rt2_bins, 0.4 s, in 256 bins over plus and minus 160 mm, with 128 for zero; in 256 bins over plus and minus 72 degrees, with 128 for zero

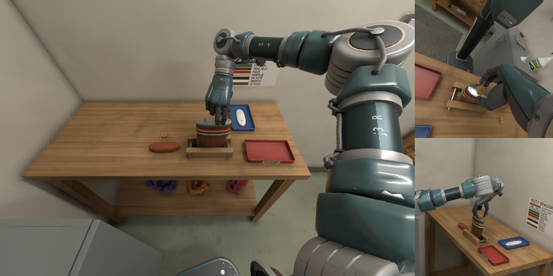R 522 -197 1002, 2 0 -100, -85 52 -2, 33, tips 15 23 124, 24 70 125, 6 70 125, -10 40 66, -22 39 60. Base. Head -18 48. Camera 138 -19 1364, 63 -21 -75, -30 -95 1

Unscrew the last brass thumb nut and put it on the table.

0 128 127 128 130 129 46 167 128 128 128 128 128 128 128 128 128 128 128 128 128 128 128 128 128 128 128 128
